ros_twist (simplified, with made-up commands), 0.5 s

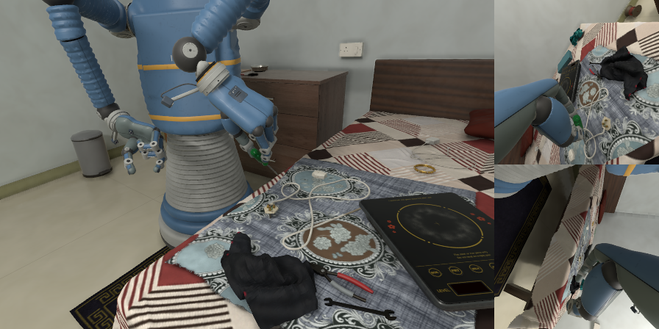R 536 -1 121, 83 31 -47, -39 92 -7, 33, tips 27 34 198, 27 116 200, 11 70 120, -19 65 107. L 610 420 215, -44 14 -89, -46 -89 9, 4, tips 26 -54 198, 29 -96 201, 11 -71 102, -19 -68 91. Camera 1341 551 518, -89 -20 -41, -19 98 -6

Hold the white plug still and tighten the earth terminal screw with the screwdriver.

right_twist: {linear: {x: -0.029, y: 0.184, z: -0.012}, angular: {x: -0.01, y: -0.01, z: -0.04}}
right_gripper: {position: 0.034}
right_thumb: {thumb_x: 0.000, thumb_y: 0.000, thumb_z: 0.000}
right_index: {index_x: 0.000, index_y: 0.000, index_z: 0.000}
right_middle: {middle_x: 0.000, middle_y: 0.000, middle_z: 0.000}
right_ring: {ring_x: 0.000, ring_y: 0.000, ring_z: 0.000}
left_twist: {linear: {x: -0.036, y: 0.024, z: 0.034}, angular: {x: -0.11, y: -0.28, z: 0.65}}
left_gripper: {position: 0.000}
left_thumb: {thumb_x: 0.000, thumb_y: 0.000, thumb_z: 0.000}
left_index: {index_x: 0.000, index_y: 0.000, index_z: 0.000}
left_middle: {middle_x: 0.000, middle_y: 0.000, middle_z: 0.000}
left_ring: {ring_x: 0.000, ring_y: 0.000, ring_z: 0.000}
